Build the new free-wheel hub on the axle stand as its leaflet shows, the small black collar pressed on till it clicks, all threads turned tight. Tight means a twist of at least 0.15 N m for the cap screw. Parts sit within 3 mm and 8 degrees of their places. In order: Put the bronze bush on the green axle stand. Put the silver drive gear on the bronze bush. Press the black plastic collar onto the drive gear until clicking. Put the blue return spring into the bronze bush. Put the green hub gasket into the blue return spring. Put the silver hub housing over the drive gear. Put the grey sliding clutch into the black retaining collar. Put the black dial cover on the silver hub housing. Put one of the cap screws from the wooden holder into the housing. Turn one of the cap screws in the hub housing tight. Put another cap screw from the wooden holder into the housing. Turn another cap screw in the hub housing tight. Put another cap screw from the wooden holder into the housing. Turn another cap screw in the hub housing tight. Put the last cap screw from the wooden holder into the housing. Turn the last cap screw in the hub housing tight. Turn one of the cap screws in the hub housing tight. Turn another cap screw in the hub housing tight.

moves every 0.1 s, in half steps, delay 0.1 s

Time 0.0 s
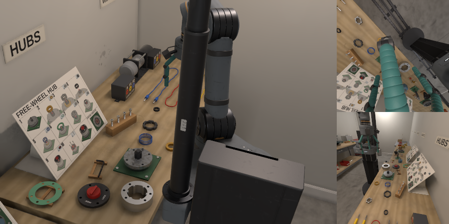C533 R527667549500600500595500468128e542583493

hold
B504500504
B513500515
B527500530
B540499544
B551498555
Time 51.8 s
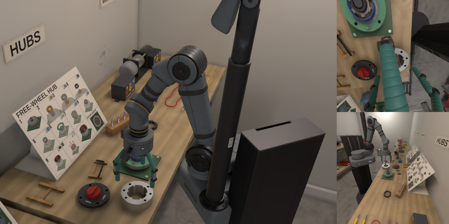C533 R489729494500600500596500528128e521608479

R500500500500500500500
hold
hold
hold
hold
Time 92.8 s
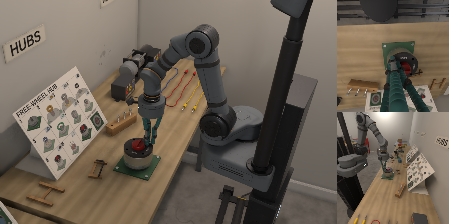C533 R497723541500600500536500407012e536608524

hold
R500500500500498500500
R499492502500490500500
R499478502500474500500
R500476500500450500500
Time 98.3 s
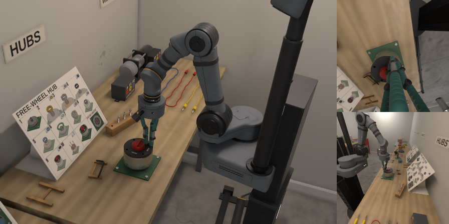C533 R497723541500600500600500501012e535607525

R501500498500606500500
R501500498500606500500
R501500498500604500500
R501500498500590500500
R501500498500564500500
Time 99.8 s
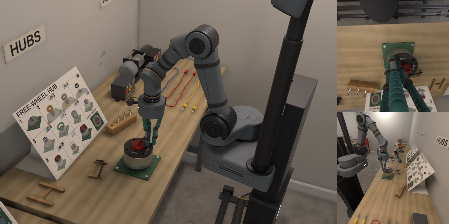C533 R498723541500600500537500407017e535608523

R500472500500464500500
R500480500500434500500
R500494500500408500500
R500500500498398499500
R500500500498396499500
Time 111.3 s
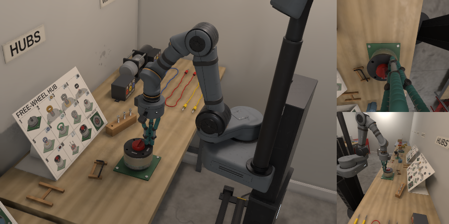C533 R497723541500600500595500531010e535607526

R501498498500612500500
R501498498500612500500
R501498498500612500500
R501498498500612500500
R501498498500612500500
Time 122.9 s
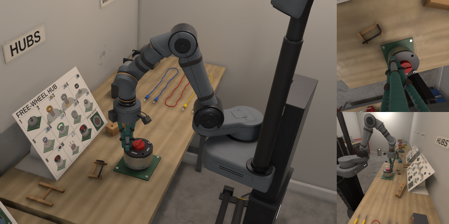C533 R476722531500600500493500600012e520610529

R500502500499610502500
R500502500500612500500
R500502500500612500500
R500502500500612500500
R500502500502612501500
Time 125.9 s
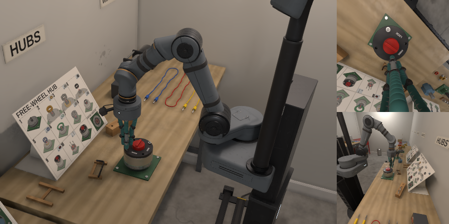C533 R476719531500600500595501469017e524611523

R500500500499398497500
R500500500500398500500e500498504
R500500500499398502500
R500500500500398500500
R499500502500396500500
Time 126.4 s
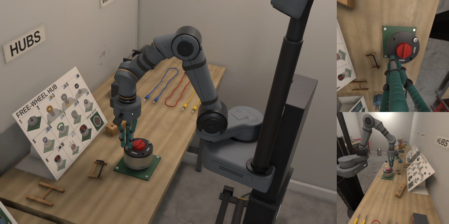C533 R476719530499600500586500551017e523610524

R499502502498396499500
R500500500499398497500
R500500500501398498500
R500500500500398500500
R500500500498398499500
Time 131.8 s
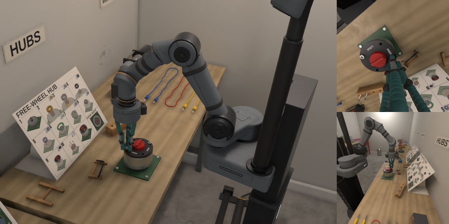C533 R476723531500600500484500401017e522614521

R500494500500492500500
R501480498500476500500
R501476498500448500500
R500486500500416500500
R499498502500396500500
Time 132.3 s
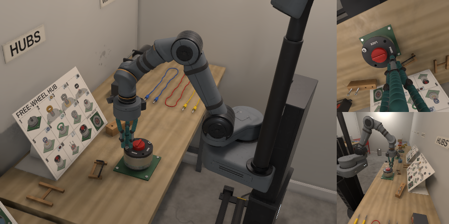C533 R476719530500600500513500401017e524612520

R499502502500390500500
R500500500500388500500
R501500498500386500500
R500500500500388500500e499500502
R500500500501388498500
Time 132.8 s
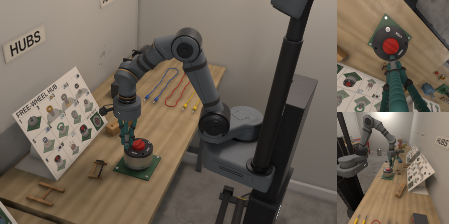C533 R476719531500600500592500460017e523611522

R501500498501388498500
R500500500498388499500
R499500502498388499500
R499500502500388500500
R500500500500388500500
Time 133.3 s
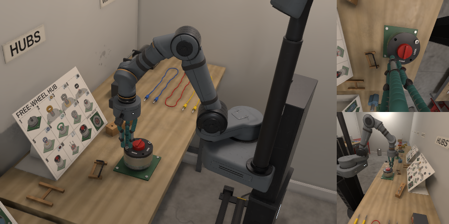C533 R476719531500600500581500559017e523610524

R500500500498388499500
R500500500498388499500
R500500500500388500500
R502500501500388500500
R502500501500388500500
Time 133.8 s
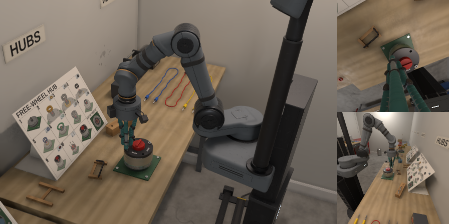C533 R476719530500600500490500599017e523609528

R500500500500388500500
R500500500501388498500
R500500500501388498500
R498500499498388499500
R500508500498404499500e493502507
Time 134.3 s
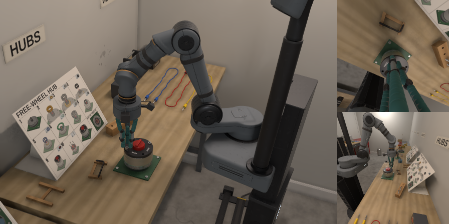C533 R476719530500600501409500541017e522608532

R499522502500432500500
R501524498500462500500
R500512500500484500500
R500502500500506500490
R500498500500526500500
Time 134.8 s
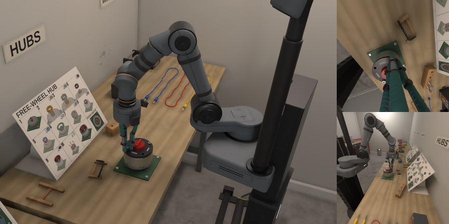C533 R476723531500600500400500500016e520609533

R500500500500550500500
R500500500500578500500
R500500500500598500500
R500500500500604500500
R500500500500602500500
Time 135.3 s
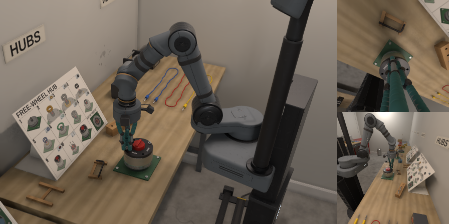C533 R476723531500600500419500559012e520610531

R500500500500602500500
R500500500500604500500
R500500500502604501500
R500500500502602501500
R500500500499602502500
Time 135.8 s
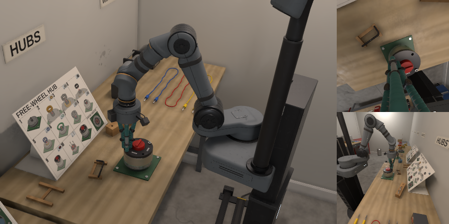C533 R476723531500600500511500599012e520610528

R500500500499604502500
R500500500500604500500
R500500500500602500500
R500500500502602501500
R500500500502604501500
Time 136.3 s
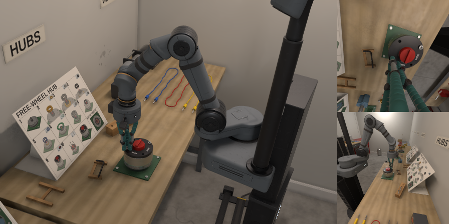C533 R476723531500600500583500556012e521611526

R500500500500604500500
R500500500500602500500
R500500500500602500500
R500500500500604500500
R500500500500604500500e507508485
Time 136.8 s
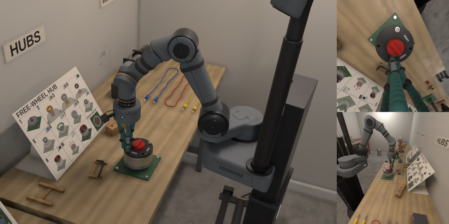C533 R476723531500600500589500455012e521612523

R500500500502602501500
R500500500502602501500
R500500500500604500500
R500500500500604500500
R500500500500588500500
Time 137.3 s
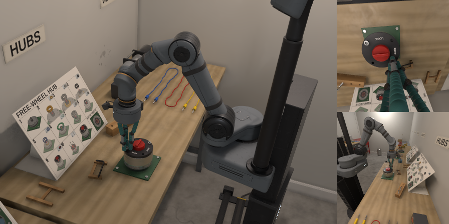C533 R476723531500600500524500403012e522613521

R500500500500564500500
R500500500500538500500
R500500500500516500500
hold
hold
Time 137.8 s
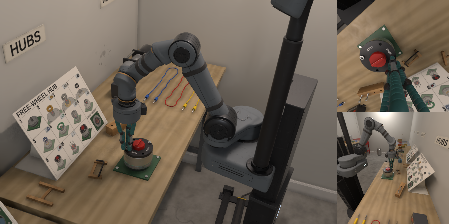C533 R476723531500600500482500402012e522614520

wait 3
R500502500
hold
hold
R500502500500500500510
R500502500500500500505
hold
hold
R501492498500490500500
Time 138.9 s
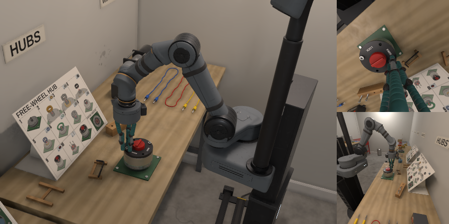C533 R476723531500600500482500402017e522614520

R500476500500476500500
R500474500500450500500
R500486500500422500500
R500498500500404500500
R499500502500398500500
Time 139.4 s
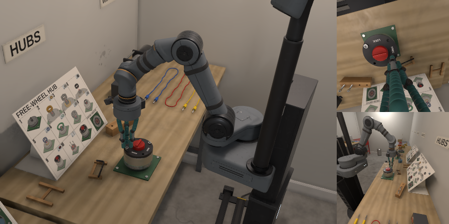C533 R476719531500600500527500404017e524612520

R500500500500396500500
R500500500500396500500
R500500500500396500500
R500500500498396499500
R500500500499398497500
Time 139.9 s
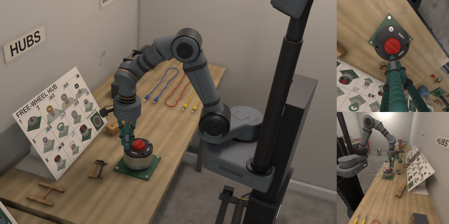C533 R476719531500600500595501468017e524611522

R500500500500398500500
R500500500500396500500
R500500500500396500500
R500500500498398499500
R500502500498398499500
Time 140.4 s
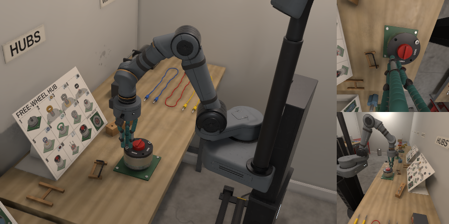C533 R476719531500600501581500559017e523610525

R500500500500396500500
R500500500500396500500e500498504
R500500500500398500500
R500500500500398500500
R500500500501396498500
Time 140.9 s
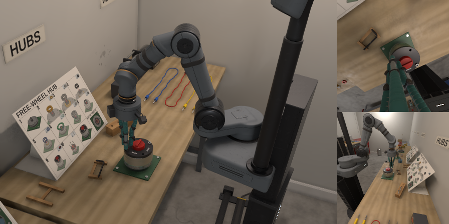C533 R476719530499600500498500600017e523609527

R500500500501396498500
R500500500498398499500
R500500500498398499500
R499500502500396500500
R500500500500396500500
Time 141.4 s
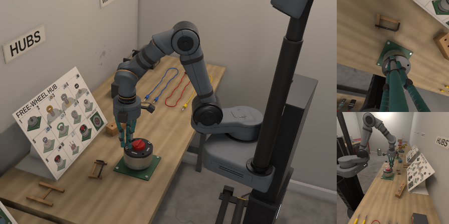C533 R476719531500600500417500556017e522609531

R500508500500412500500
R500522500500436500500
R500524500500462500500
hold
R500502500500506500490
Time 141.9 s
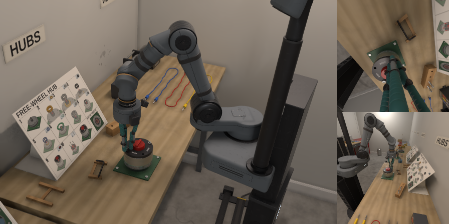C533 R476723531500600500400500498017e520609534

R500500500500526500500
R500500500500552500500
R500500500500580500500
R500500500500596500500e502502482
R500500500500602500500
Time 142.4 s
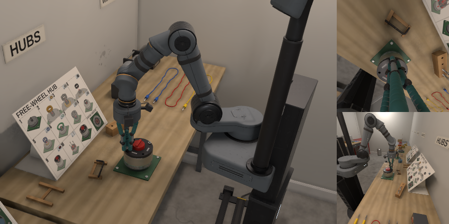C533 R476723531500600500414500551012e520610531

R500500500500604500500
R500500500499604502500
R500500500499602502500
R500500500500602500500
R500500500500604500500
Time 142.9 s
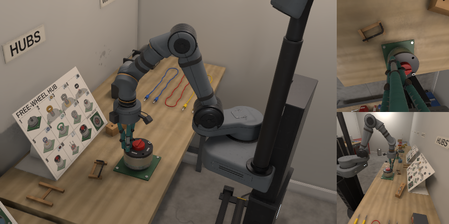C533 R476723531500600500483500598012e520610529

R500500500500604500500
R500500500500602500500
R500500500500602500500
R500500500502604501500
R500500500502604501500
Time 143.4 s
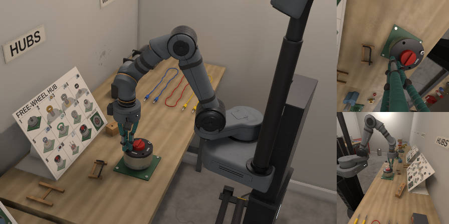C533 R476723531500600500577500563012e520611526

R500500500500602500500
R500500500500602500500
R500500500500604500500
R500500500502604501500
R500500500502602501500
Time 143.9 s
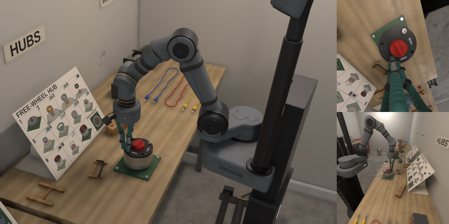C533 R476723531500600500598499482012e521612524

R500500500502602501500
R500500500500604500500
R500500500499604502500
R500500500500602500500
R500500500500604500500
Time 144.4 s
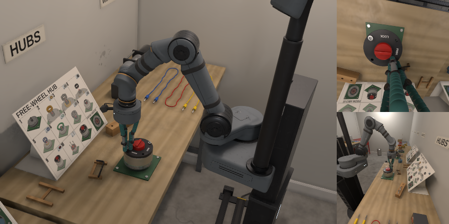C533 R476723531500600500542500409012e521613522

R500500500500590500500
R500500500500564500500
R500500500500538500500
hold
hold
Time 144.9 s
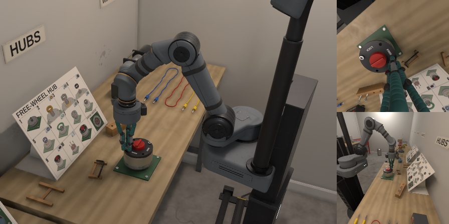C533 R476723531500600500482500402012e522614521

hold
R500500500500500500510
R500500500500500500505
hold
hold
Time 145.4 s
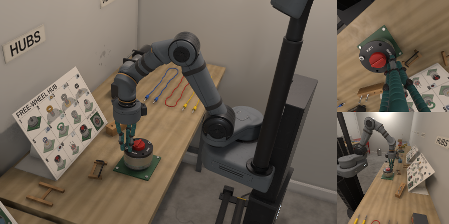C533 R476723531500600500482500402019e522614521

R500490500500492500500
R500474500500476500500
R500470500500450500500
R501484498500420500500e507496497
R500498500500402500500
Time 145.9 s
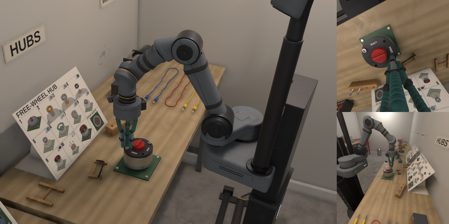C533 R476719531500600500509500400017e524612521

R501502498501398498500
R500500500501398498500
R499500502500396500500
R499500502500396500500
R500500500500398500500
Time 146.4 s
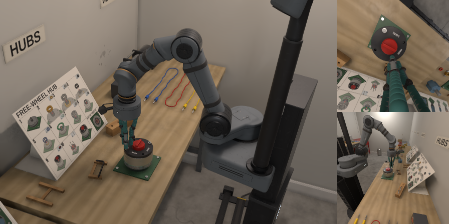C533 R476719531500600501591500458017e523611522

R500500500498398499500
R500500500498396499500
R500500500500396500500
R501500498500398500500
R500500500498398499500
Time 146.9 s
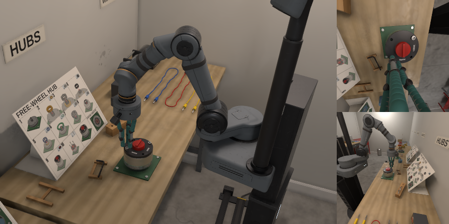C533 R476719530500600501586500551017e523610525

R500500500498396499500
R500500500500396500500
R500500500500398500500
R500500500500398500500
R499502502500396500500
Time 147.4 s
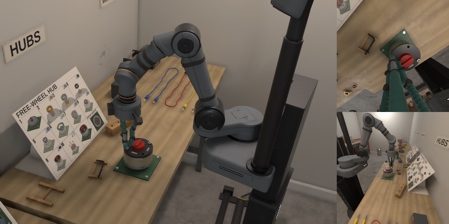C533 R476719530500600500518500598017e523609527

R499500502501396498500e497500508
R500500500499398497500
R501500498498398499500
R500500500500398500500
R500500500500396500500
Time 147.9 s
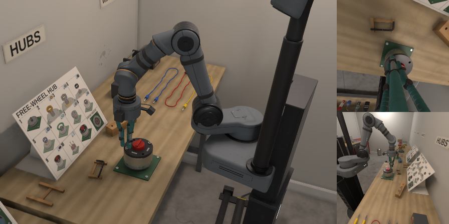C533 R476719531500600500429500571017e522609530

R500500500500396500500
R500508500500410500500
R500522500500436500500
R500524500498464499500
R500512500498486499500
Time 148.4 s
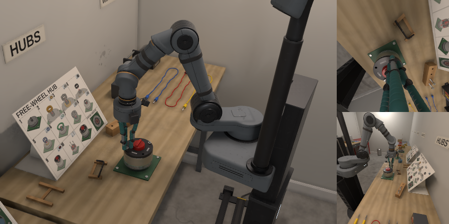C533 R476722531500600500400500501017e521609534

R500502500500506500483
R500500500500526500500
R500500500500552500500
R500500500500584500500e503502480
R500500500500606500500
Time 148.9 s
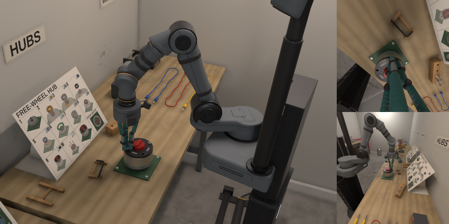C533 R476723531500600500403500526013e520609534

R501500498502612501500
R500500500500612500500
R500500500500612500500
R500500500500612500500
R500500500500612500500
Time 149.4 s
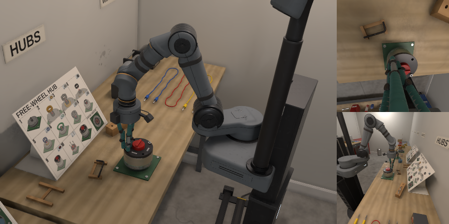C533 R476723531500600500483500599012e520610528

R500500500499612502500
R500500500499612502500
R500500500500612500500
R500500500500612500500
R500500500502612501500
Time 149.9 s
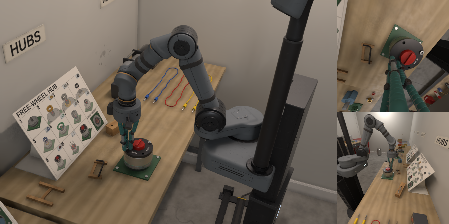C533 R476723531500600500577500564012e521611526

R500500500502614501500
R500500500500614500500
R500500500500612500500
R500500500500612500500
R500500500500612500500
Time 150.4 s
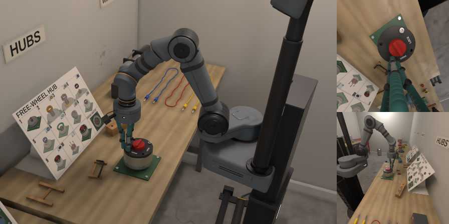C533 R476723531500600500597500475012e521612524

R500500500500612500500
R500500500500612500500
R500500500502612501500
R500500500502612501500
R500500500500596500500
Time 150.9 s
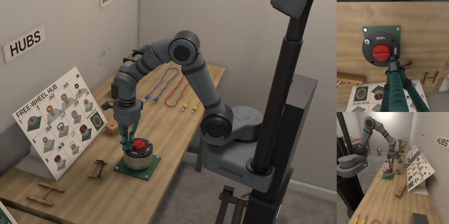C533 R476723531500600500517500401012e522613521

R500500500500568500500
R500500500500540500500
hold
R500500500500504500500
hold
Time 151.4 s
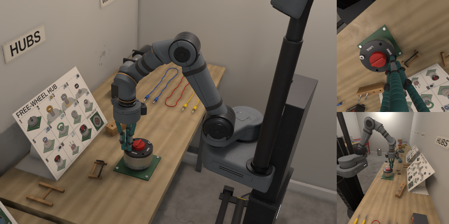C533 R476723531500600500484500401012e522614521

hold
R500500500500500500510
R500500500500500500504
hold
hold
R500488500
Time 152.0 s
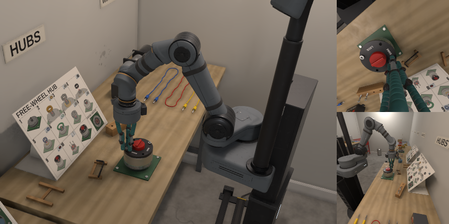C533 R476723531500600500484500401016e522614521

R500468500
R500448504500496500508
R499434513500486500500
R496446533500464500500
R492480559499438497500
